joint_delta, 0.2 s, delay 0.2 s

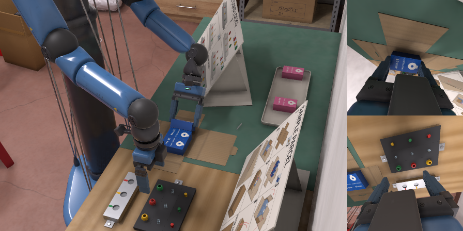R joints -15 27 56 0 -83 -21, 569 -81 95, 0 0 -100, 60 -80 0, 94. L joints 13 -17 89 42 -62 97, 374 149 37, 37 -51 -77, 80 60 -1, 74. Torso joints 837. Base. Camera 1336 -427 1012, -67 37 -65, 53 84 -6

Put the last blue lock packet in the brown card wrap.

R500512477500508500500 L502522437523529462514 T499 B500500500
